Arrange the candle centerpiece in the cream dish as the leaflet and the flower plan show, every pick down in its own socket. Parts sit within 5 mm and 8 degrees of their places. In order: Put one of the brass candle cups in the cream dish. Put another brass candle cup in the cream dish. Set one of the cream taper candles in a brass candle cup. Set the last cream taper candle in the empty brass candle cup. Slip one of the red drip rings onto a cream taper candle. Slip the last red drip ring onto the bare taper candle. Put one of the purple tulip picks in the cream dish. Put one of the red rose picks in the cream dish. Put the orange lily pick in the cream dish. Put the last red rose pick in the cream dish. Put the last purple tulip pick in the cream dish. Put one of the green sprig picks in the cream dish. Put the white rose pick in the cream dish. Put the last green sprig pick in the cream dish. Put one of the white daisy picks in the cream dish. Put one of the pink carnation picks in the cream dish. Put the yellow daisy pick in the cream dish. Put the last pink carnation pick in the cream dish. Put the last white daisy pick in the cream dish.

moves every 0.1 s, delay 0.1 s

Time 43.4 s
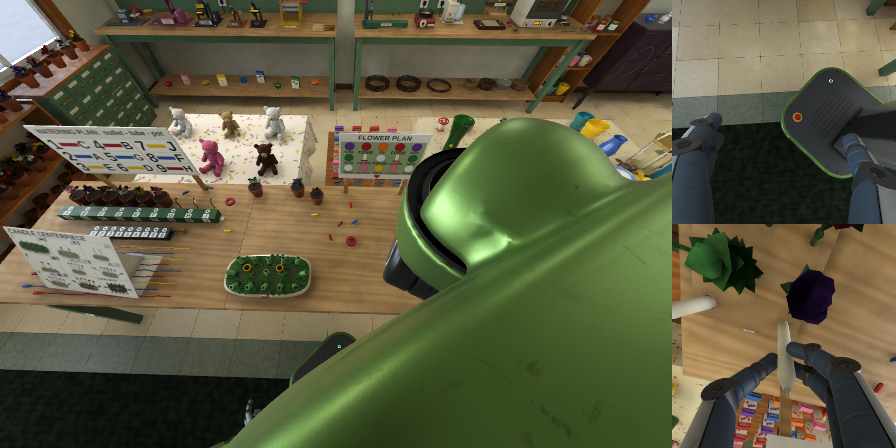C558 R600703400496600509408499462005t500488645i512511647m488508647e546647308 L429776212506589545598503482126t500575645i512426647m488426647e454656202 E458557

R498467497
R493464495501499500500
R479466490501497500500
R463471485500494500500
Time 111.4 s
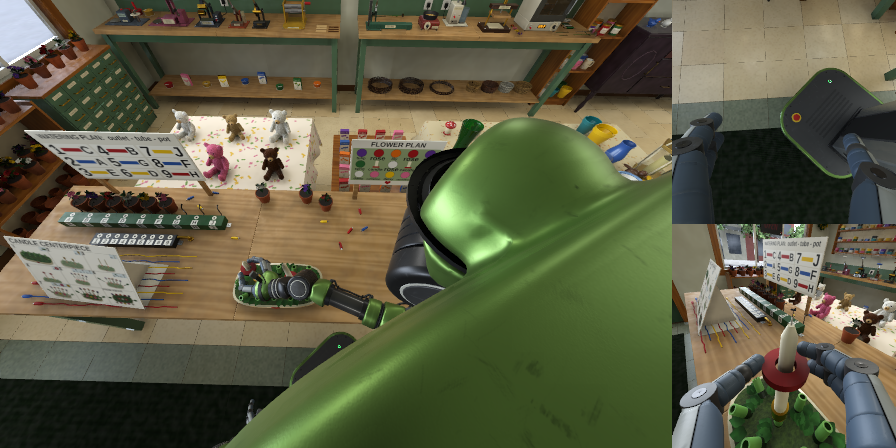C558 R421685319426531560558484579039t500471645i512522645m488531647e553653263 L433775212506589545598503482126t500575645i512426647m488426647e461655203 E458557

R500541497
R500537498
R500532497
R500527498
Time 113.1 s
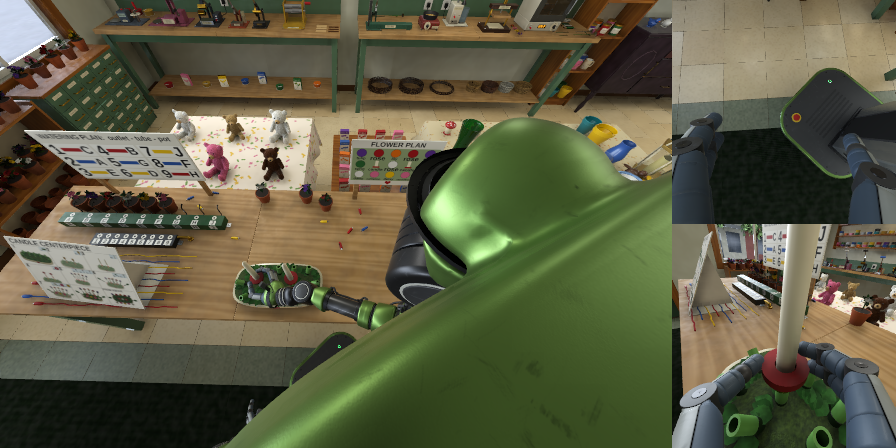C558 R421707319427531560558484579040t500470645i512522645m488532647e547654265 L433775212506589545598503482126t500575645i512426647m488426647e461655203 E458557

Rt500497499i500505500m500504500
Rt500494500i500511501m500505500
Ri500510501m500503500
Ri500508501m500501500
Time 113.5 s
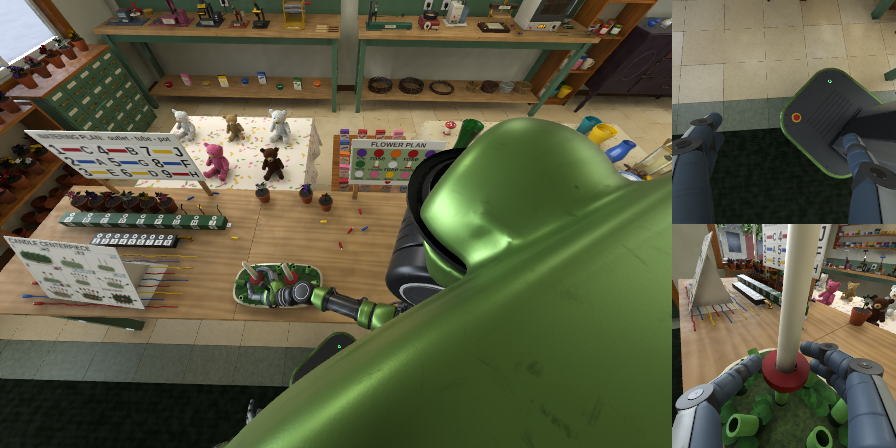C558 R421707319427531560558484579048t500466645i512527646m488536647e547654265 L433775212506589545598503482126t500575645i512426647m488426647e461655203 E458557

Rm500499500
Ri500502500
R499493498
R499480498i500501500
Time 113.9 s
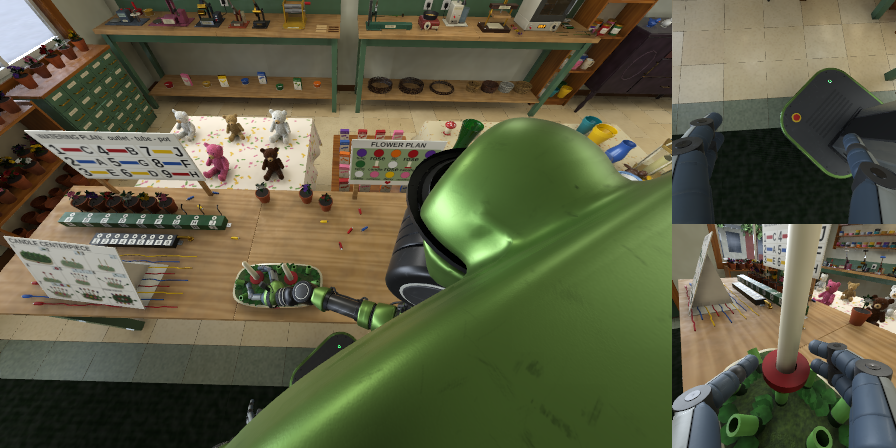C558 R421707319427531560558484579055t500463645i512535647m488537647e547654265 L433775212506589545598503482126t500575645i512426647m488426647e461655203 E458557

R500466497
R500457497
R500453498
R500452498
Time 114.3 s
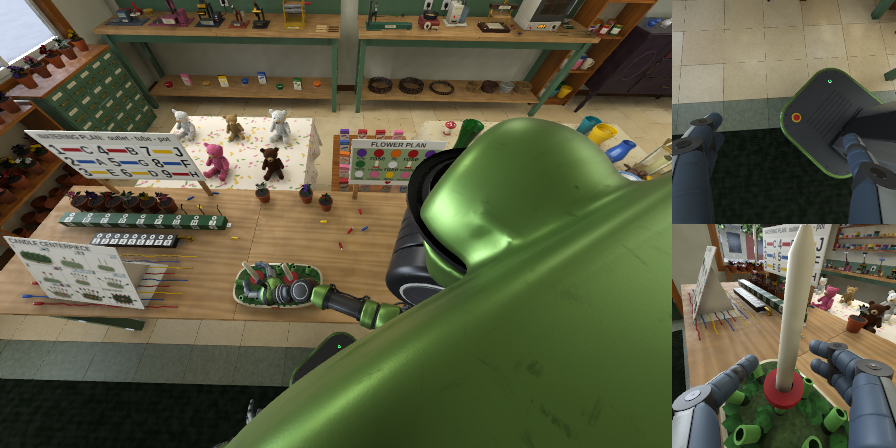C558 R421694319426531560558484580056t500463645i512536647m488536647e551654263 L433775212506589545598503482126t500575645i512426647m488426647e461655203 E458557

R500451498
R500451498
R500451498
R502452499
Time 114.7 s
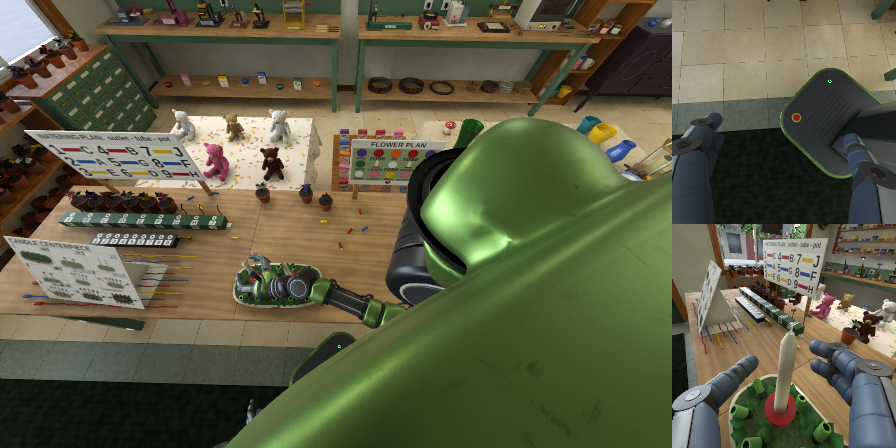C558 R421677319427531560558484580056t500463645i512536647m488536647e553653262 L433775212506589545598503482126t500575645i512426647m488426647e461655203 E458557

R511455505502498496500
R524459515503496491500
R537468525505494486500
R547478532507493482500
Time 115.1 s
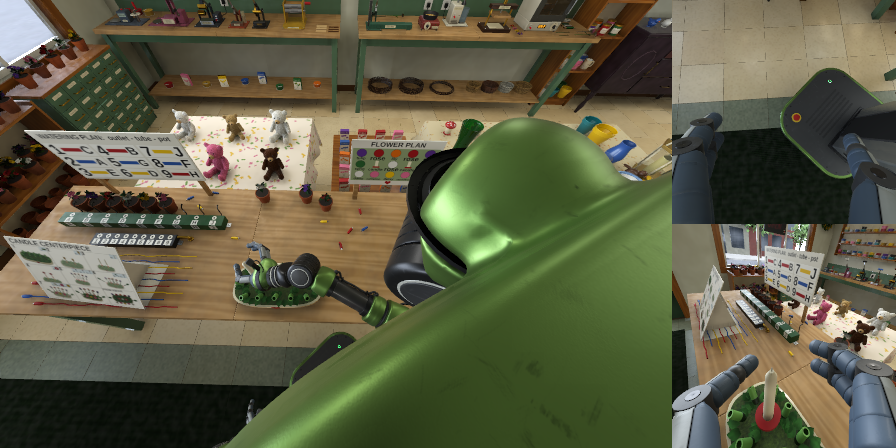C558 R426664322427534559555478581056t500463645i512536647m488536647e554653261 L433775212506589545598503482126t500575645i512426647m488426647e461655203 E458557

R553489535508492481500
R556498537508492480500
R558505537508493480500
R559509536508494481500
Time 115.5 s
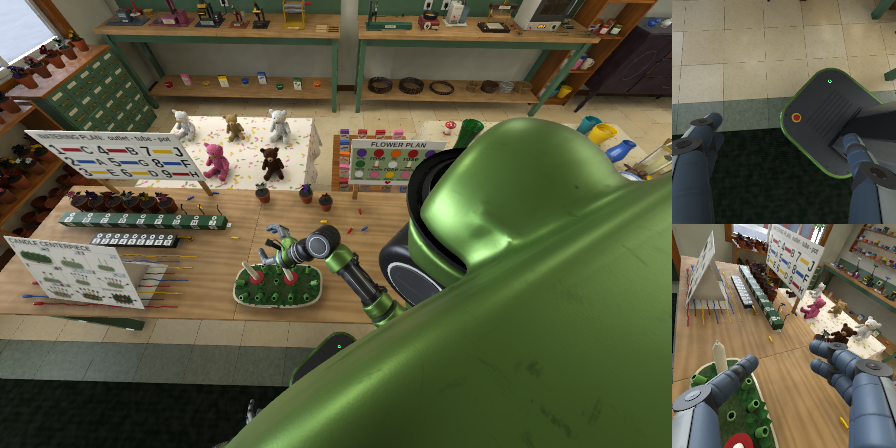C558 R444660335430545555540461583056t500463645i512536647m488536647e548653254 L433775212506589545598503482126t500575645i512426647m488426647e461655203 E458557

R560513534508494482500
R561515532508495482500
R561518529509495482500
R561520528510496483500
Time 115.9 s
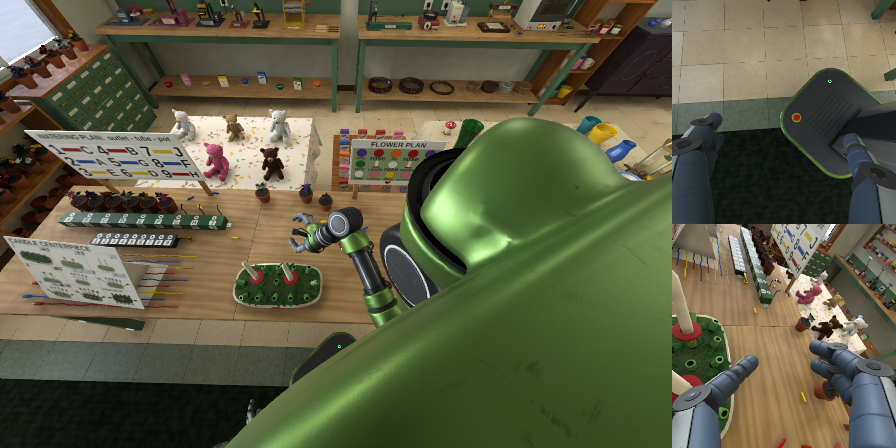C558 R464664347436554555524446581056t500463645i512536647m488536647e540654253 L433775212506589545598503482126t500575645i512426647m488426647e461655203 E458557

R562522525510496483500
R563524523510496482500
R564524520510495481500
R564525517510494481500
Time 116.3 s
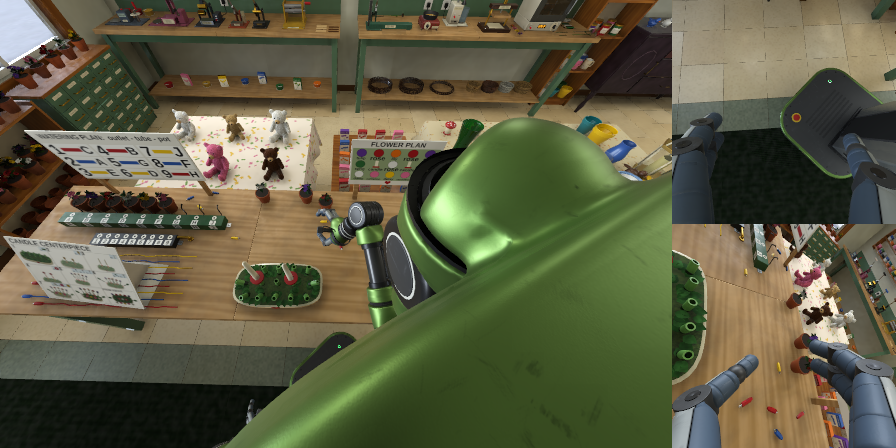C558 R486671356445559559508434574056t500463645i512536647m488536647e535654252 L433775212506589545598503482126t500575645i512426647m488426647e461655203 E458557

R565524515509494480500
R566523513508494480500
R567520511506493479500
R568517509505493479500
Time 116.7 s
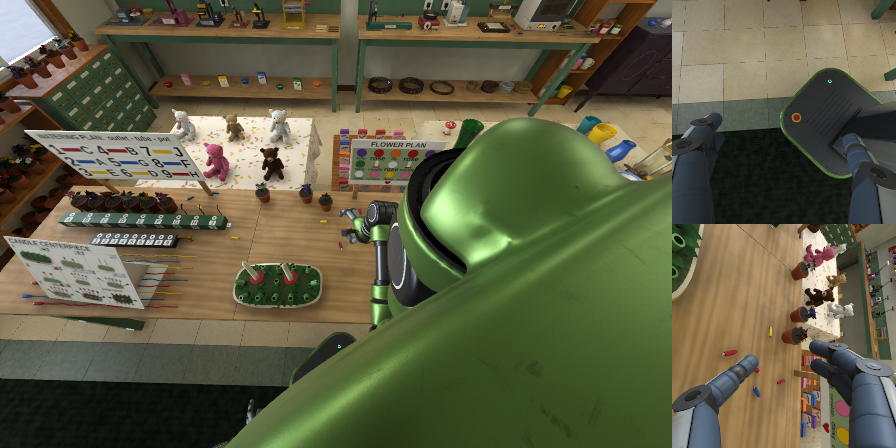C558 R508679361454564561487427567056t500463645i512536647m488536647e530654253 L433775212506589545598503482126t500575645i512426647m488426647e461655203 E458557

R569513508503493479500
R570510506501493479500
R570508505499493479500
R571506504497494479500
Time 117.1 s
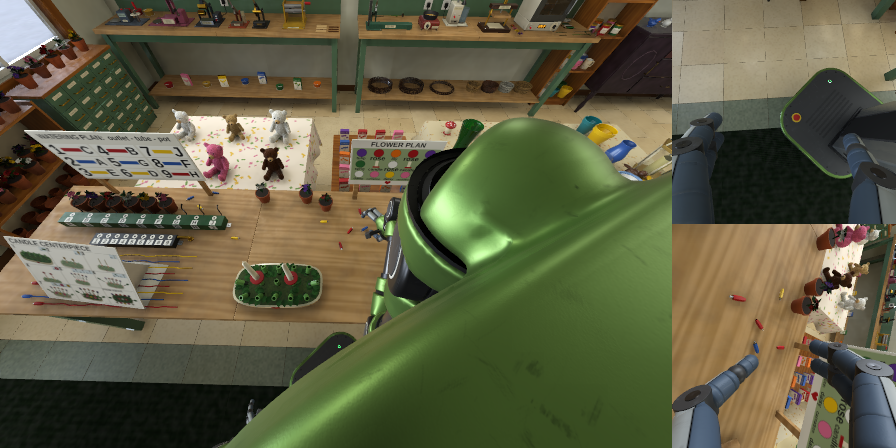C558 R532683364465572560464431563056t500463645i512536647m488536647e528655257 L433775212506589545598503482126t500575645i512426647m488426647e461655203 E458557

R571504504496494480500
R571502504494494481500
R571501505493494481500
R571499506492494482500
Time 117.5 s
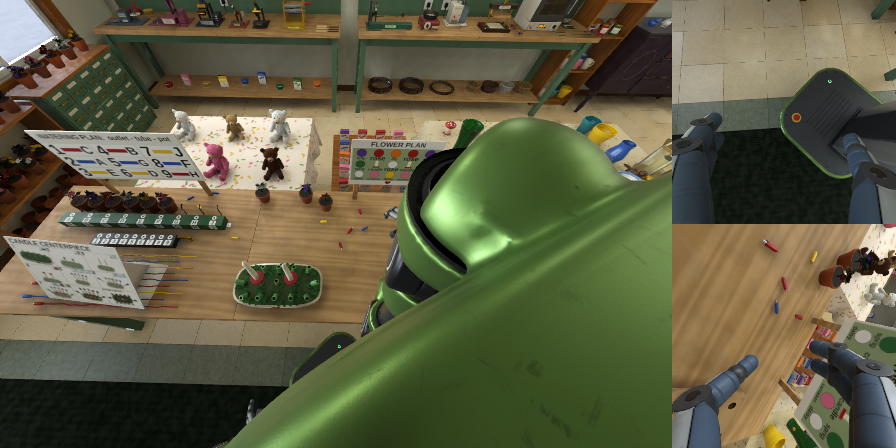C558 R559684366480583552443447563056t500463645i512536647m488536647e530656269 L433775212506589545598503482126t500575645i512426647m488426647e461655203 E458557

R571498507490495482500
R570497508489495482500
R570498509488495482500
R570500509488494482500
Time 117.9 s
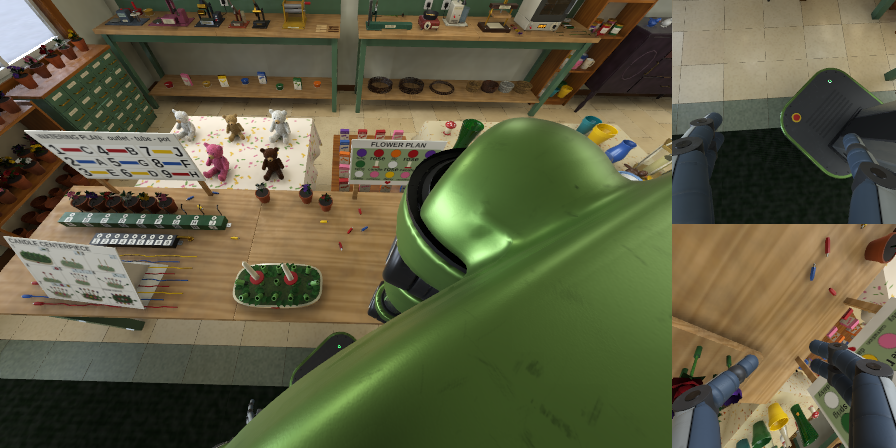C558 R580683368493590543432464564056t500463645i512536647m488536647e534656279 L433775212506589545598503482126t500575645i512426647m488426647e461655203 E458557

R568504509487494482500
R566512509487494482500
R556519508489494484500
R542526505492495487500
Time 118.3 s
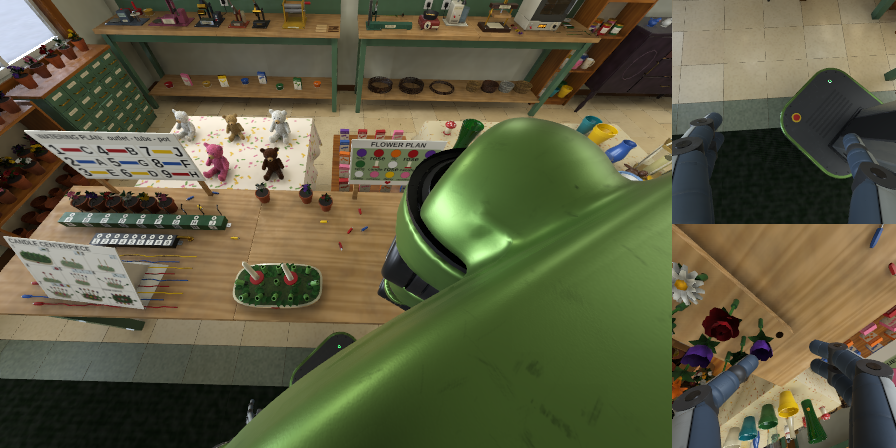C558 R604685371509595529423488563056t500463645i512536647m488536647e542653290 L433775212506589545598503482126t500575645i512426647m488426647e460655203 E458557

R525524503495496491500
R511516501
hold
hold
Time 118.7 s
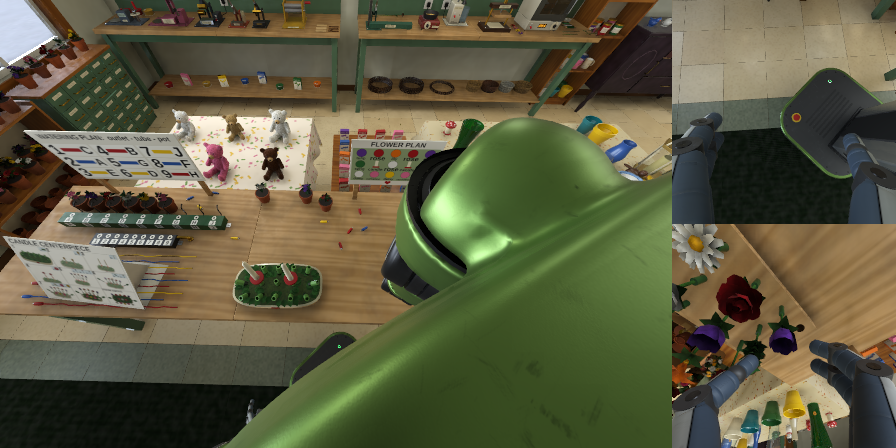C558 R612692372517596523420500561056t500463645i512536647m488536647e545652294 L433775212506589545598503482126t500575645i512426647m488426647e460655203 E458557

hold
hold
hold
R502508499
R503516499
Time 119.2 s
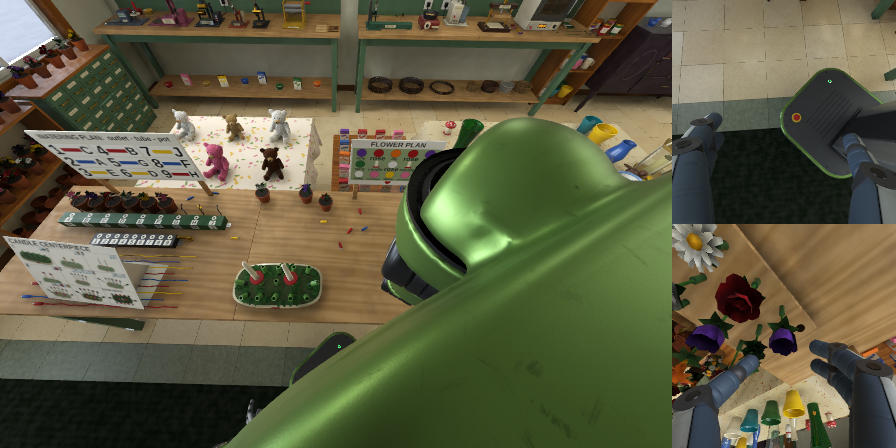C558 R612692372518596523420500560056t500463645i512536647m488536647e545652294 L433775212506589545598503482126t500575645i512426647m488426647e460655203 E458557

R503522499
R501523498
R500523498
R500522498
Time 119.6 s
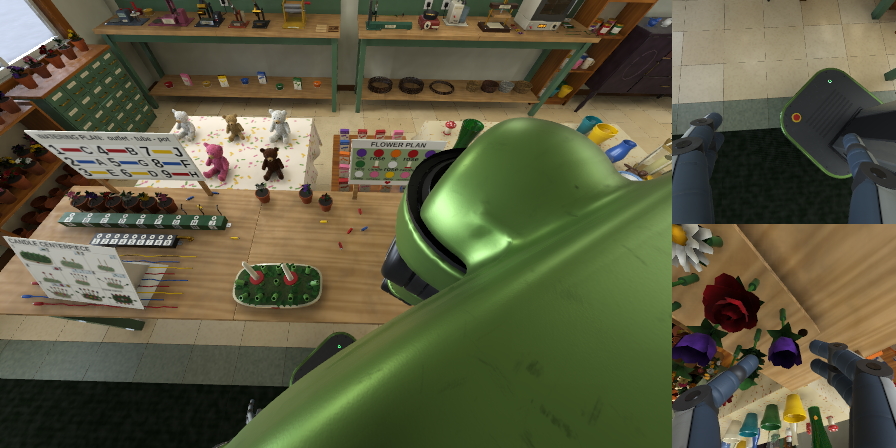C558 R613701372518596523420500560056t500463645i512536647m488536647e545652293 L433775212506589545598503482126t500575645i512426647m488426647e460655203 E458557

R500515498
R500508498
hold
hold
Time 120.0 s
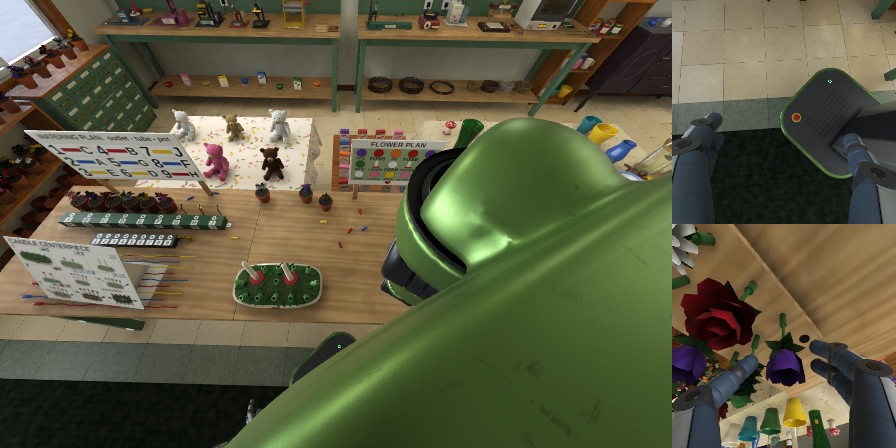C558 R613704372518596523420500560056t500463645i512536647m488536647e545652293 L433775212506589545598503482126t500575645i512426647m488426647e460655203 E458557

hold
hold
hold
R501500498
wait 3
Rt500504500i500496500m500496500
Rt500505500i500495500m500495500
Ri500495500m500495500
Rt500505500i500495500m500495500
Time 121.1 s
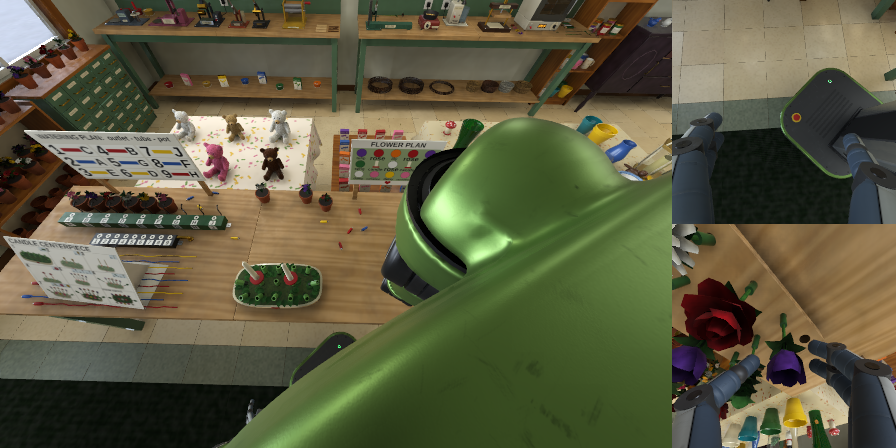C558 R613704372518596523420500560050t500466645i512533647m488534647e545652293 L433775212506589545598503482126t500575645i512426647m488426647e460655203 E458557

Rt500505500i500495500m500495500
Rt500505500i500495500m500495500
Rt500505500i500495500m500495500
Rt500499500i500499500m500495500
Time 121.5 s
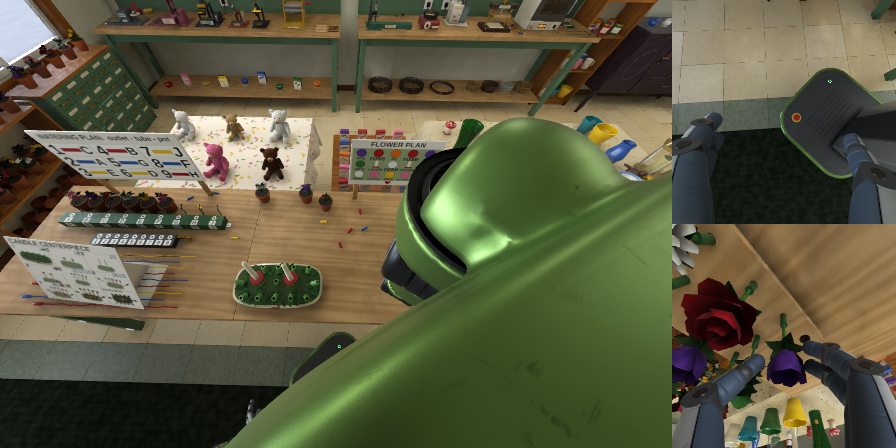C558 R613704372518596523420500560039t500471645i512528647m488528647e545652293 L433775212506589545598503482126t500575645i512426647m488426647e460655203 E458557

Rt500502499i500498499m500498499
Rt500506499i500496499m500496499
Rt500511497i500494498m500495498
Rt500510498
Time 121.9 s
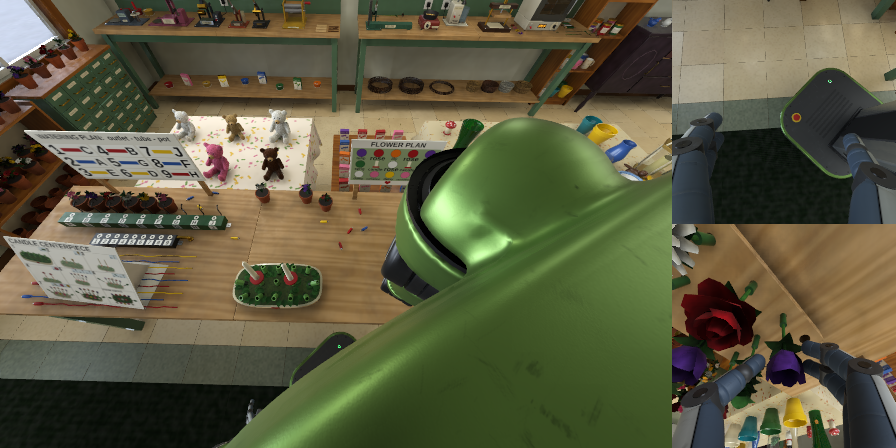C558 R613704372518596523420500560038t500471645i512527646m488527647e545652293 L433775212506589545598503482126t500575645i512426647m488426647e460655203 E458557

R501498498i500493499m500493499
R500488498m500493498
R500476498
R497466498500499500500
